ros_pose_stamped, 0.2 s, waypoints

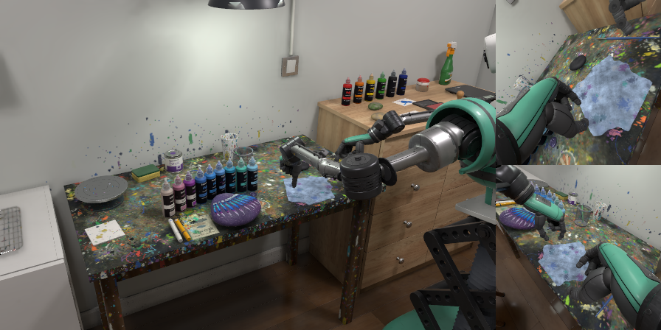R 445 247 120, -13 41 -90, 89 45 8, 25, tips 15 19 124, 15 75 126, 6 44 74, -10 40 66, -21 39 60. L 511 415 69, 8 -5 -100, -83 55 -9, 17, tips 15 -24 124, 15 -69 126, 6 -43 74, -10 -40 66, -21 -39 59. Camera -598 1181 812, 79 -41 -45, -46 -89 0
right_pose: {position: {x: 0.4452, y: 0.2466, z: 0.1202}, orientation: {x: -0.505, y: -0.835, z: -0.145, w: 0.164}}
right_gripper: {position: 0.0251}
right_thumb: {thumb_x: 0.0148, thumb_y: 0.0191, thumb_z: 0.1245}
right_index: {index_x: 0.0152, index_y: 0.0746, index_z: 0.1256}
right_middle: {middle_x: 0.0065, middle_y: 0.0438, middle_z: 0.0743}
right_ring: {ring_x: -0.0098, ring_y: 0.0403, ring_z: 0.0659}
right_little: {little_x: -0.0209, little_y: 0.0388, little_z: 0.0597}
left_pose: {position: {x: 0.5111, y: 0.4154, z: 0.0687}, orientation: {x: -0.474, y: 0.879, z: -0.040, w: 0.021}}
left_gripper: {position: 0.0171}
left_thumb: {thumb_x: 0.0150, thumb_y: -0.0243, thumb_z: 0.1240}
left_index: {index_x: 0.0151, index_y: -0.0693, index_z: 0.1256}
left_middle: {middle_x: 0.0065, middle_y: -0.0434, middle_z: 0.0741}
left_ring: {ring_x: -0.0099, ring_y: -0.0399, ring_z: 0.0658}
left_little: {little_x: -0.0213, little_y: -0.0390, little_z: 0.0594}

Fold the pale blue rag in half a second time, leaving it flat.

right_pose: {position: {x: 0.4378, y: 0.2141, z: 0.1505}, orientation: {x: -0.524, y: -0.828, z: -0.127, w: 0.152}}
right_gripper: {position: 0.0256}
right_thumb: {thumb_x: 0.0146, thumb_y: 0.0183, thumb_z: 0.1246}
right_index: {index_x: 0.0152, index_y: 0.0744, index_z: 0.1256}
right_middle: {middle_x: 0.0065, middle_y: 0.0439, middle_z: 0.0744}
right_ring: {ring_x: -0.0098, ring_y: 0.0404, ring_z: 0.0652}
right_little: {little_x: -0.0206, little_y: 0.0387, little_z: 0.0598}
left_pose: {position: {x: 0.5147, y: 0.4137, z: 0.0702}, orientation: {x: -0.546, y: 0.837, z: -0.039, w: 0.015}}
left_gripper: {position: 0.0170}
left_thumb: {thumb_x: 0.0149, thumb_y: -0.0244, thumb_z: 0.1240}
left_index: {index_x: 0.0151, index_y: -0.0690, index_z: 0.1256}
left_middle: {middle_x: 0.0064, middle_y: -0.0435, middle_z: 0.0743}
left_ring: {ring_x: -0.0100, ring_y: -0.0399, ring_z: 0.0655}
left_little: {little_x: -0.0210, little_y: -0.0390, little_z: 0.0594}
